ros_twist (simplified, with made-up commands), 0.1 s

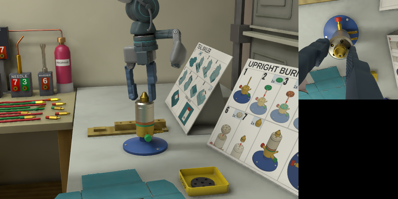R 645 -149 156, 5 -6 -100, 68 -73 8, 38. Base. Camera 97 -1012 427, 52 82 -26, 84 -54 -1

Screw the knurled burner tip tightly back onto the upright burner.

twist: {linear: {x: 0.018, y: 0.027, z: 0.000}, angular: {x: 0.07, y: -0.05, z: 2.02}}
gripper: {position: 0.038}
cmd_vel: {linear: {x: 0.000, y: 0.000}, angular: {z: 0.00}}
